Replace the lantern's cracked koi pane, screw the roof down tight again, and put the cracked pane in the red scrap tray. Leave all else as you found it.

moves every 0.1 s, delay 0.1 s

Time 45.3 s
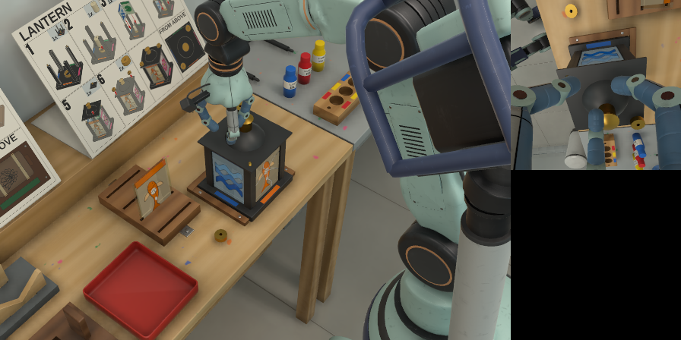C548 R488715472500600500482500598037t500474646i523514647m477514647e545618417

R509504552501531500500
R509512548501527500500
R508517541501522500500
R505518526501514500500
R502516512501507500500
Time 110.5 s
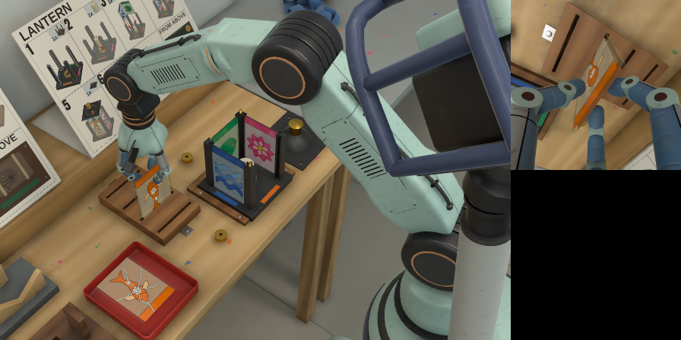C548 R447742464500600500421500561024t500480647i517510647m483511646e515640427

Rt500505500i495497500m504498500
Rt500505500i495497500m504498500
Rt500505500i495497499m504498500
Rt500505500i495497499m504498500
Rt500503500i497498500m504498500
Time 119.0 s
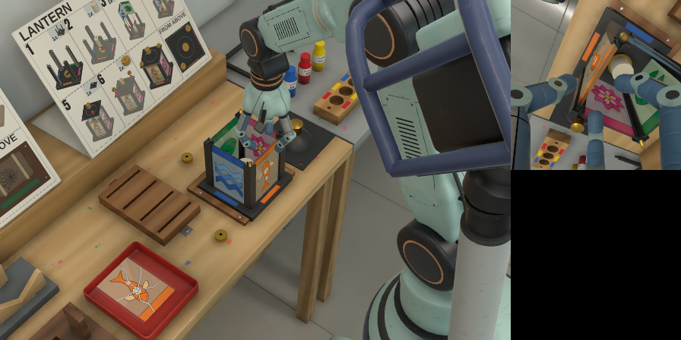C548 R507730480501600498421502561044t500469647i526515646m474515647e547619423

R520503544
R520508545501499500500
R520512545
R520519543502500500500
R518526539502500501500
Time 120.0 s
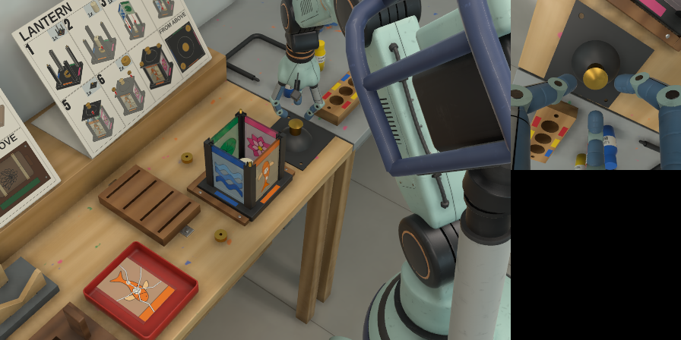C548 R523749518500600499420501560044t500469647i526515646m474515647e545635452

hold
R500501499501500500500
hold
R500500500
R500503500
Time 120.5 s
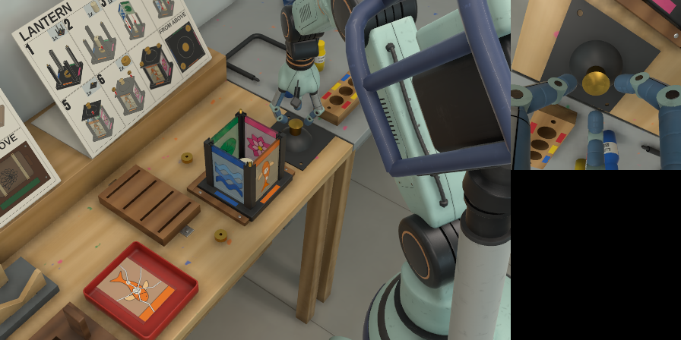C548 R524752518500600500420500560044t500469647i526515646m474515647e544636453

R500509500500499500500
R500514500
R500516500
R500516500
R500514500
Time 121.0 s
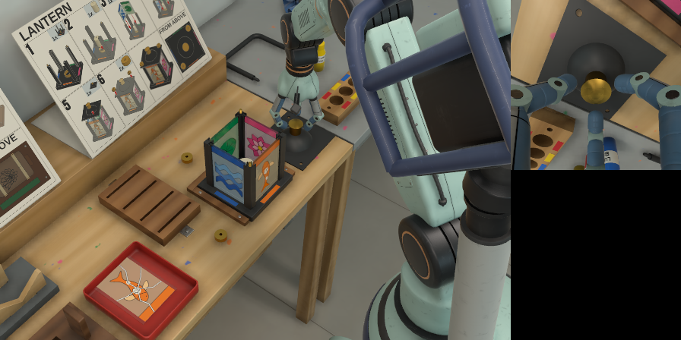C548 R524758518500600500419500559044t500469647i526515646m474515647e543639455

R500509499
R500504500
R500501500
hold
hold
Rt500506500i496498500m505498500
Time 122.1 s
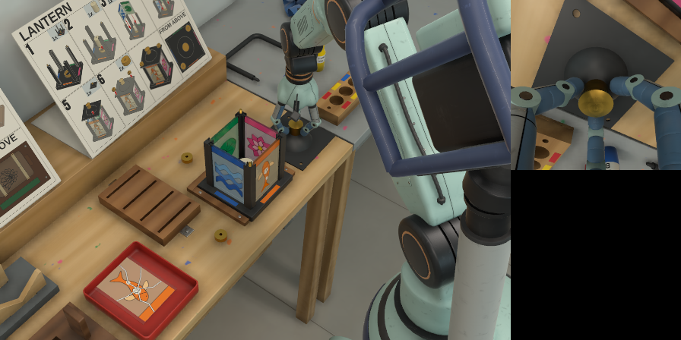C548 R524762518500600500419500559030t500478647i521512646m480511647e542641457

Rt500501500i496497500m505497500
Ri496497500m501500499
Rt500503499i500499500m502498499
Rt500511495i491495495m512493494
Rt500517492i483491490m520488489
Rt500517492i482490490m521488488
R500496500
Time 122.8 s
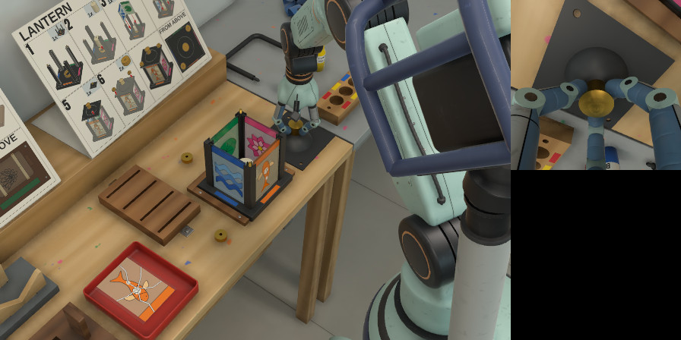C548 R524762518500600500419500559022t500482646i517510646m483510647e542641457

R500490500
R500479500i482490490m520487488
R499467500t500517492i481489489m521486487
R499456498t500519491i479488487m524485485
R498449495t500521489i476486485m526484483
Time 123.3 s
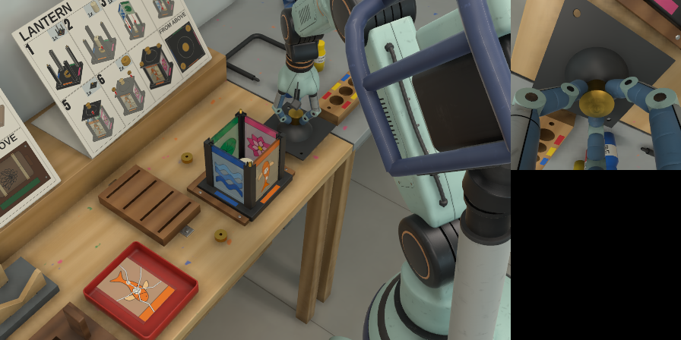C548 R523751518500600500419500559021t500482646i517510646m483510647e544637453

R497449492i475486484m527483482
R496449490
R494452484
R490454477
R487463468
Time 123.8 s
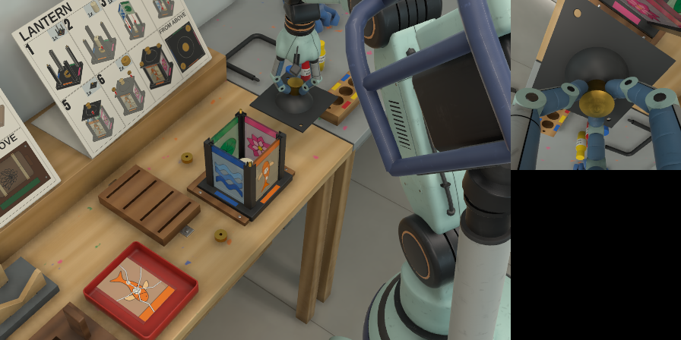C548 R520721510500600500419500559021t500482646i517510646m484510647e549623436

R484477460499501500500
R482488455
R481497453
R482502455
R483503458
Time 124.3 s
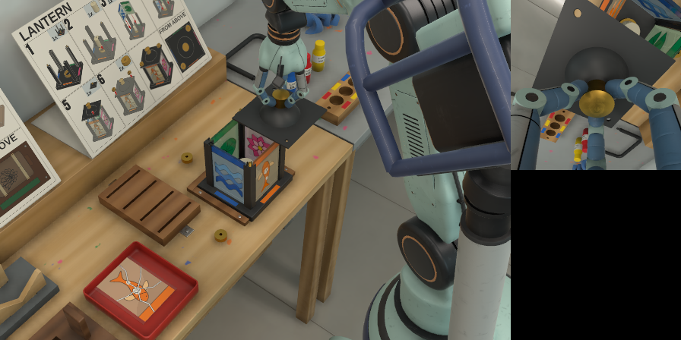C548 R511716486500600500420500559021t500482646i517510646m484510647e552616418

R486503465
R491501477
R495500488
R498500495
hold
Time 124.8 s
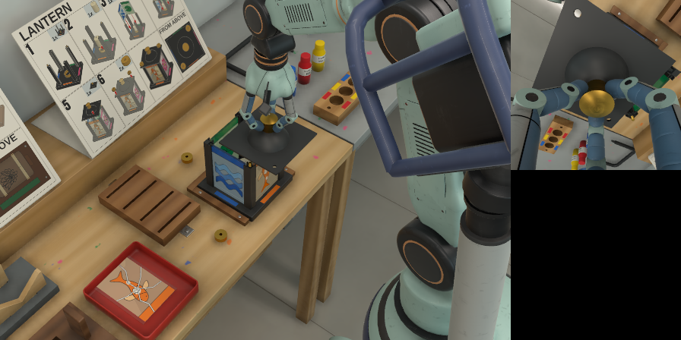C548 R507717474500600500420500560021t500482646i517510646m484510647e553615412

hold
hold
R495500505
R488501510
R479503516
R474505520501500499500
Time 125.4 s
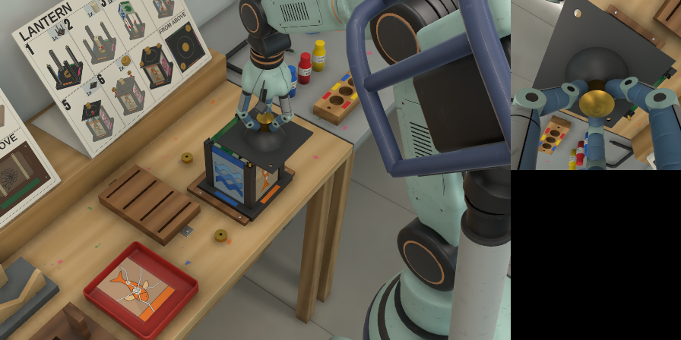C548 R505717476500600499420500559021t500482646i517510646m484510647e551616415

R479507517
R487508510
R495504504
hold
hold
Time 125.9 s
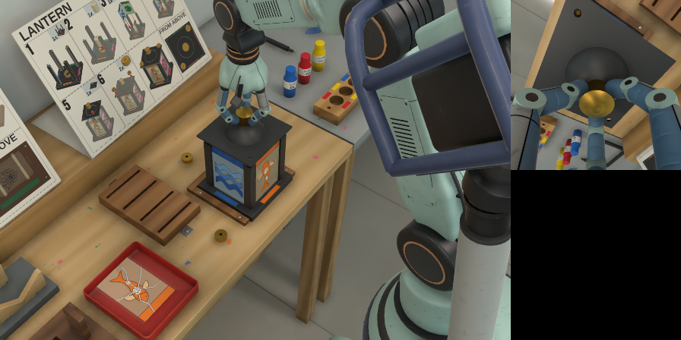C548 R495721483501600500420501559021t500482646i516510646m484510647e544620423

R501501499
R501502499501500501500
R500503499
R500504499
R500505500
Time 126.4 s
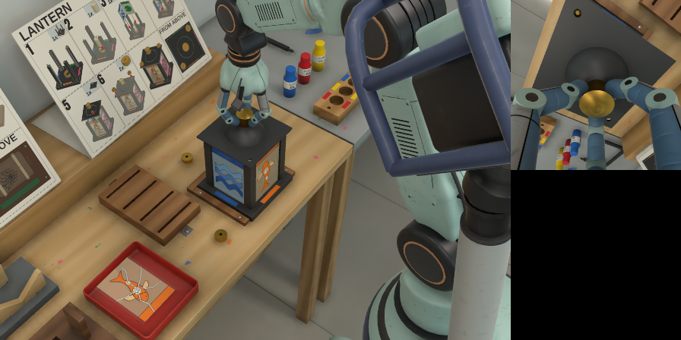C548 R495722483500600501420500559021t500482646i516510646m484510647e544620423

R500505500
R501505500
R500504500
R500502500
hold
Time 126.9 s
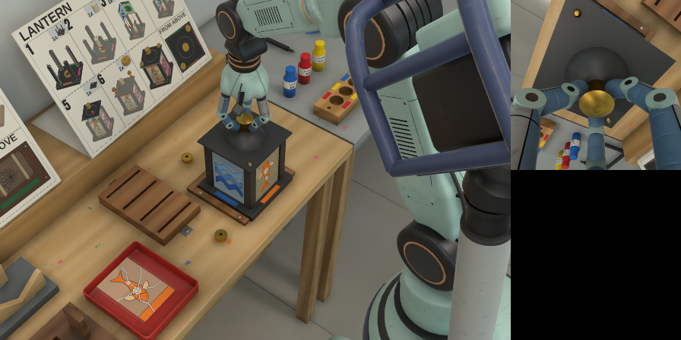C548 R495725483500600501420500559021t500482646i516510646m484510647e543621424

hold
R500501500t500511495i486493493m515491492
Rt500501500i499500500m501500500
Rt500498500i502501500m498501500
Rt500496500i503502500m497502500
R500501500t500490500i508504500m492504500
Rt500490499i509504500m492504499
Rt500494500i505502501m495502500
Ri501501500
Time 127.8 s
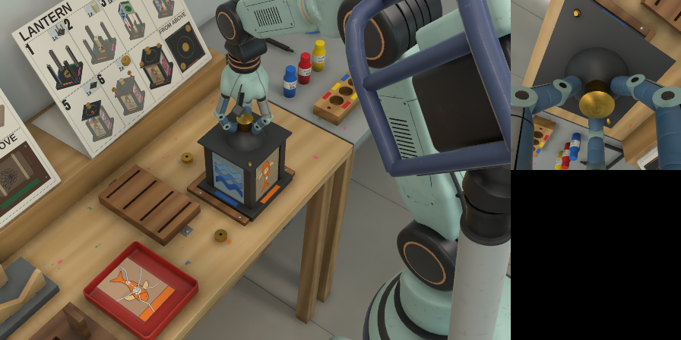C548 R495725483500600501420500559039t500472647i524514646m476514647e543621424

hold
hold
R500496500
R500489500
R499481501500501500500
R496473502500503500500
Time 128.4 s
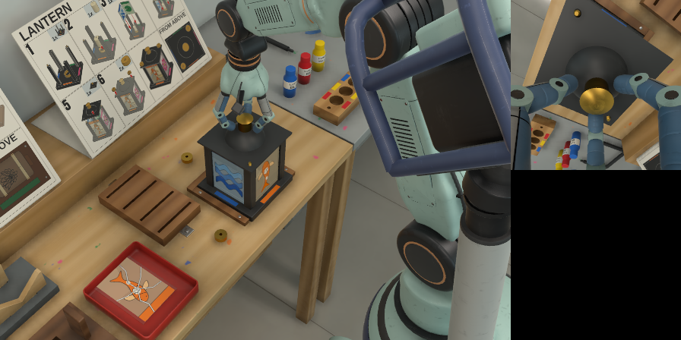C548 R495723483500600501420499559042t500471647i525515646m474515647e544620423

R487475507500505500500
R474487514500507500500
R464503520499510500500
R459515523499513500500
R459525523500516500500
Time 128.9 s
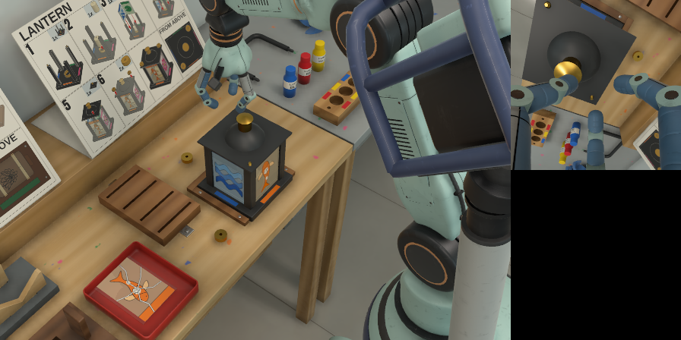C548 R485714488500600501427500568042t500471647i525515646m474515647e539623427

R463534520501517501500
R469541516500517501500
R475547514500518501500
R480551511501517501500
R486552507501516501500
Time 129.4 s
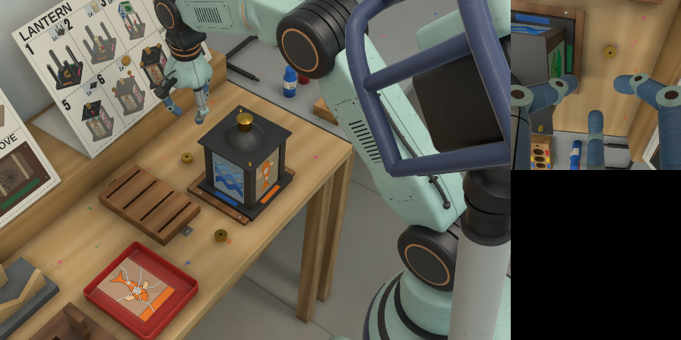C548 R466733498501600500453501588042t500471647i525515646m474515647e523641442

R491552505500514501500
R495550503500512501500
R497541501501509501500
R499527500501505501500
R500515500
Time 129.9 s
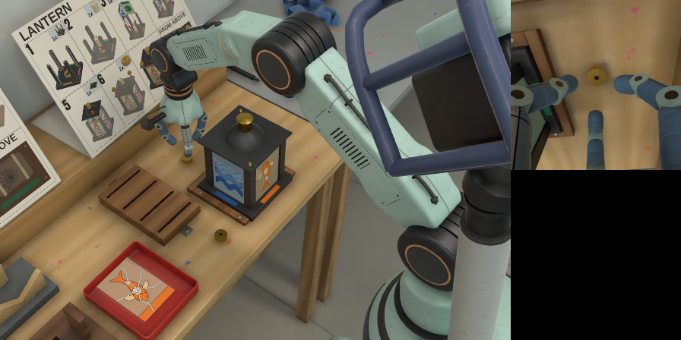C548 R461760501501600500476501597042t500471647i525515646m474515647e515655449

hold
R500501500
hold
hold
R501504500
R501508500
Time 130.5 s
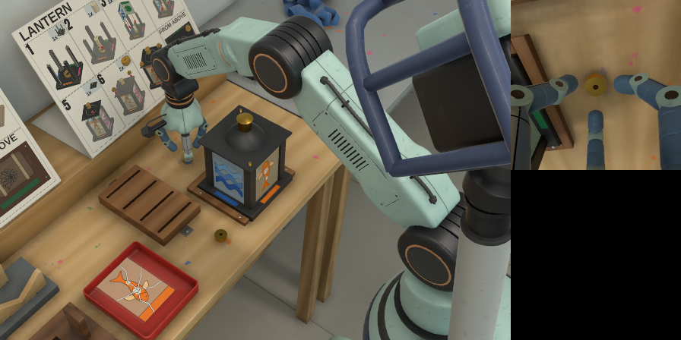C548 R461764501500600500477500597042t500471647i525515646m474515647e515657449

R500510500
R500511500
R500510500
R500508500
R500504500
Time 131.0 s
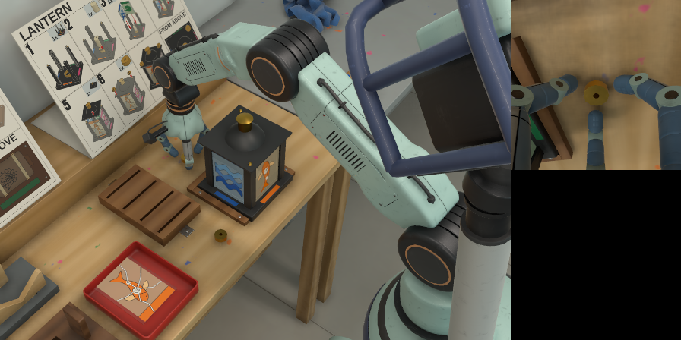C548 R461769501500600500477500597042t500471647i525515646m474515647e514659450

hold
hold
Rt500505500i497498501m505497500
hold
Rt500505500i496497500m506497500
Rt500505500i495497500m506497500
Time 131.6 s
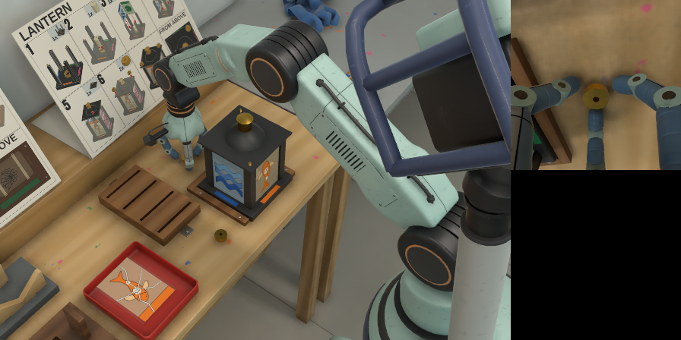C548 R461770501500600500477500597036t500474647i523514647m477513647e513660451

Rt500505500i495497500m506497500
Rt500505500i495497500m506497500
Rt500505500i495497500m506497500
Rt500501500i498499499m503498499
Rt500507497i491494495m510494495
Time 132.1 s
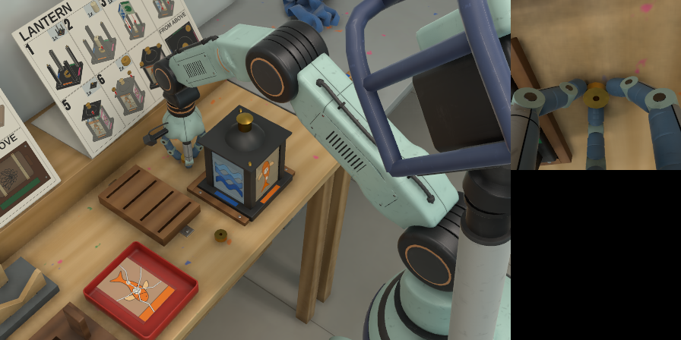C548 R461770501500600500477500597023t500481647i518510648m484509648e513660451

Rt500513493i483490490m517490489
R500500500t500517491i479488487m521488486
R500494500i480489488
R500486500500497500500m519487488
R500475500500485500500m518487488
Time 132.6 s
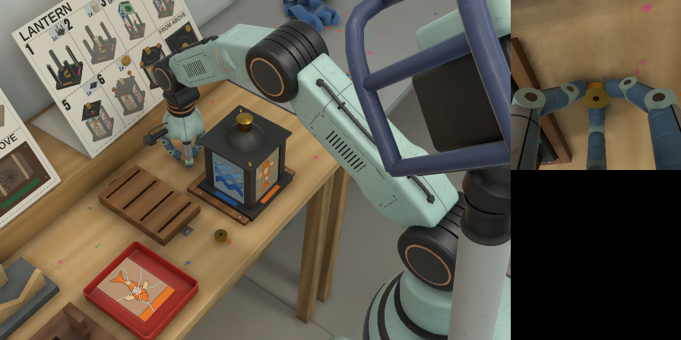C548 R461769501500600500477500597019t500482646i516509646m487509646e514659450

R501465500500472500500
R503460500500462500500
R505461500500455499500
R507463501499452499500
R509466501499452500500
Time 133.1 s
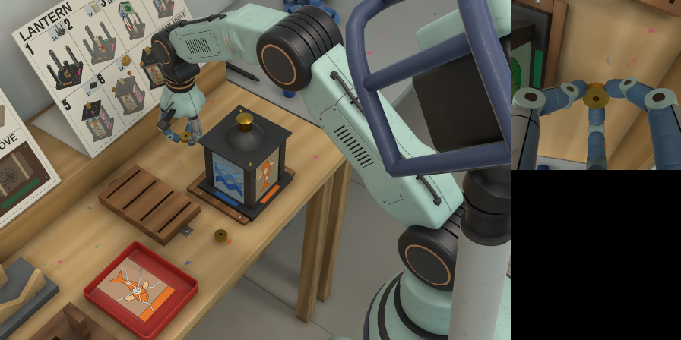C548 R462751501500600501428499570019t500482646i516509646m486509646e518650446

R513469501500452500500
R518473500500452499500
R523477500500452499500
R528480501500451500500m518486488
R531481501500451500500
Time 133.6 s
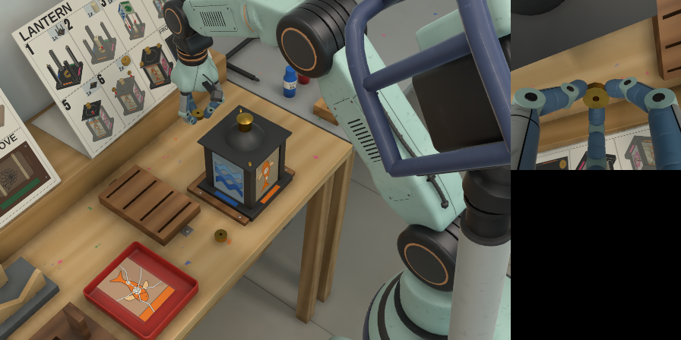C548 R471735501500600500401500486019t500482646i516509646m486509646e526640442

R532481501500453499500
R532481500500457499500
R531482500500464499500
R524486501500475499500
R514491501500486499500
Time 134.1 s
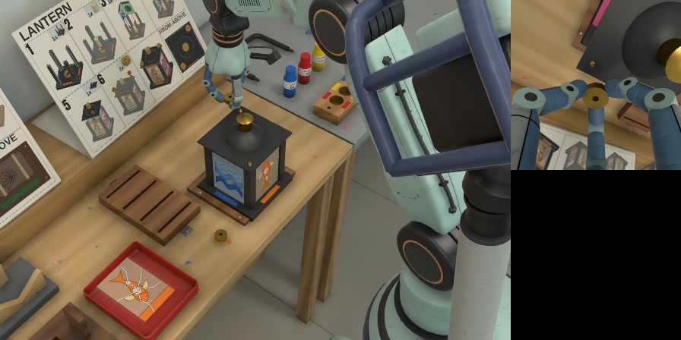C548 R488725502499600500444500417019t500482646i516509646m486508646e536629437

R506496500
hold
hold
Ri481488489m517486488
R500501500
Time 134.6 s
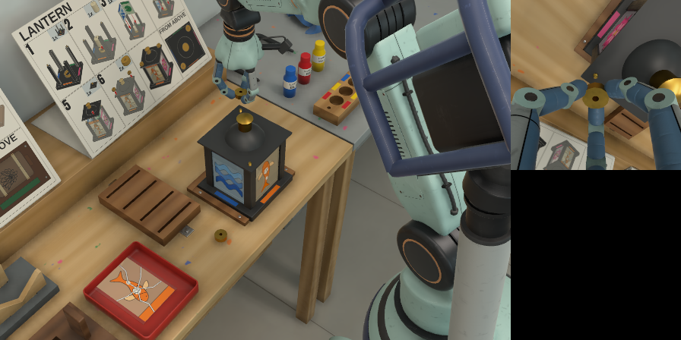C548 R492722502500600500455500411019t500482646i516509646m486508646e539628436

R499506500
R499513500
R499517500
R500518500i482488490
R500514500500499500500
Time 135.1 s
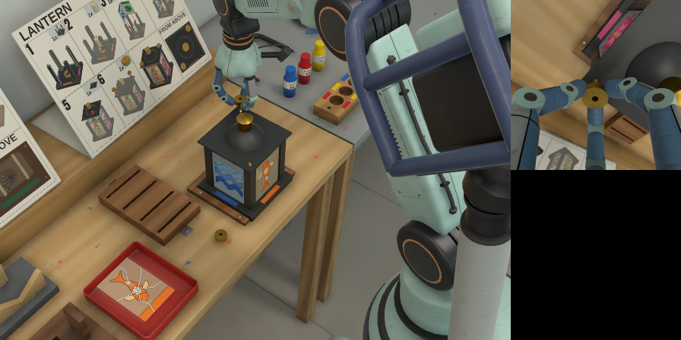C548 R492728502500600500455500411019t500481646i516509646m485508646e537629437

R500509500500502500500
R500504500500514500500
R500501500500527500500
R500501501500540500500
R500501501500551500500
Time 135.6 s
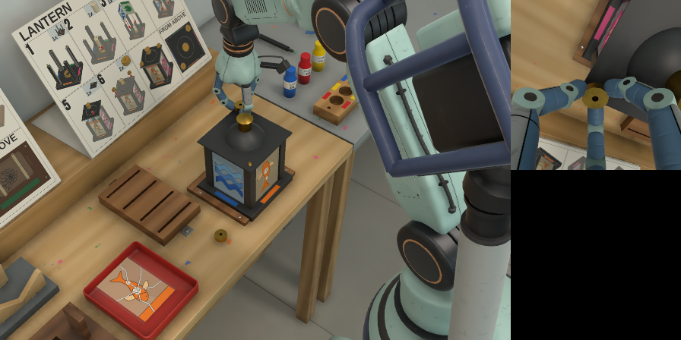C548 R492731502500600500431500427019t500481646i516509646m486508646e536630439

R501501501500554501500
R501501501500554501500
R501501501500553500500
R501501501500554500500
R501501500500555500500
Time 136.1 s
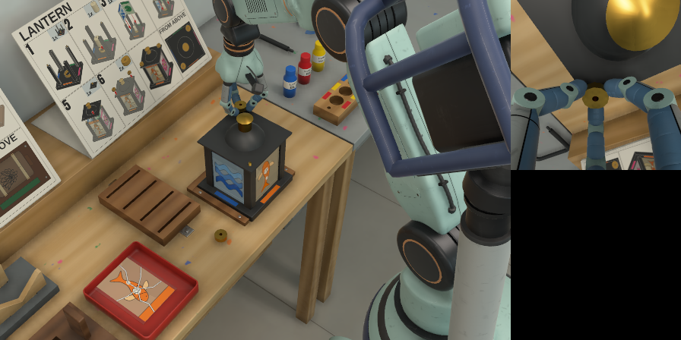C548 R492731503500600500402500520019t500481646i516509646m486508646e536630439

R501501500500554500500
R501501500500555500500
R501501500500555501500
R501501500500555501500
R501501499500553500500
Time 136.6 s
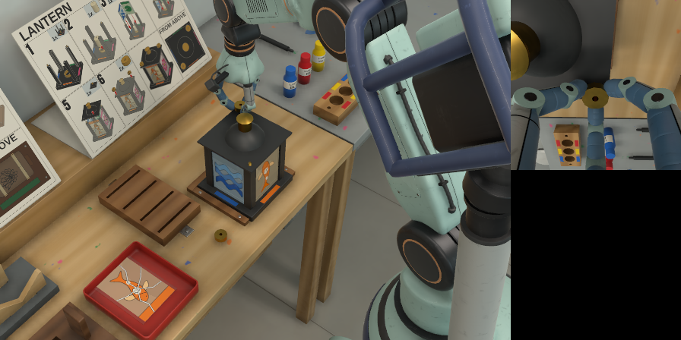C548 R493731503500600500468500595019t500481646i516509646m486508646e537630439

R501501499500555500500
R501501499500555500500t500517491m516485489
R501501499500555500500
R500501499500554500500
R500501499500554500500
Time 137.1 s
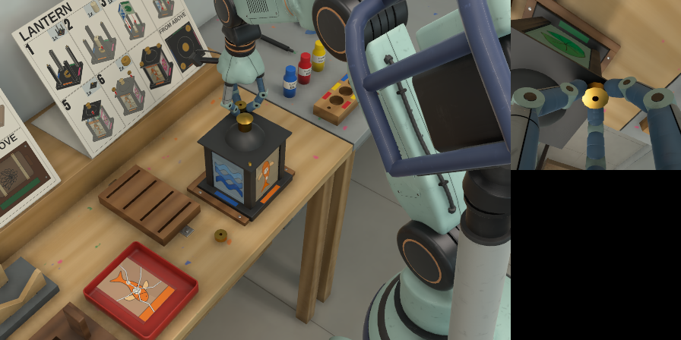C548 R493731502500600500573500569019t500481646i516509646m486508646e537630439

R500501499500554500500
R500501499500554500500
R500501499500555500500
R499501499500555500500
R499501499500553500500
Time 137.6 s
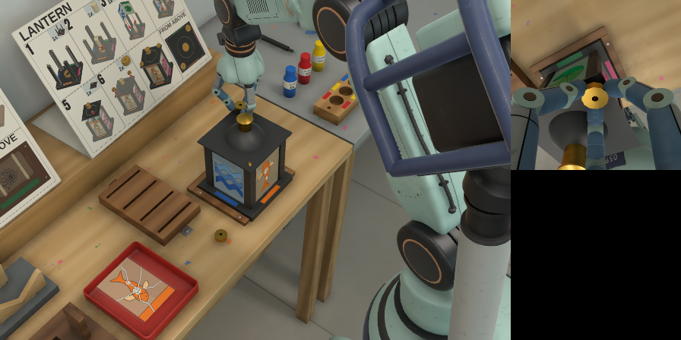C548 R493731502500600500598500482019t500481646i516509646m486508646e537630438

R499501500500545500500
R499501500500535500500
R499501500500519500500
hold
R500501500
